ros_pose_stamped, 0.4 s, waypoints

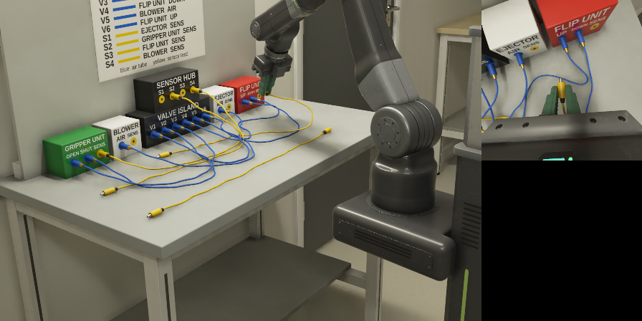R 655 -143 98, 40 -5 -91, -12 -99 1, 13. Base. Camera -733 1213 589, 70 -63 -35, -68 -73 -4
pose: {position: {x: 0.6554, y: -0.1433, z: 0.0979}, orientation: {x: 0.976, y: -0.057, z: 0.208, w: 0.015}}
gripper: {position: 0.0125}
base: {forward: 0.0000, left: 0.0000, turn_left: 0.000}

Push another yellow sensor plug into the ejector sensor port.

pose: {position: {x: 0.6990, y: -0.1050, z: 0.0501}, orientation: {x: 0.976, y: 0.067, z: 0.208, w: -0.016}}
gripper: {position: 0.0000}
base: {forward: 0.0002, left: 0.0000, turn_left: 0.000}
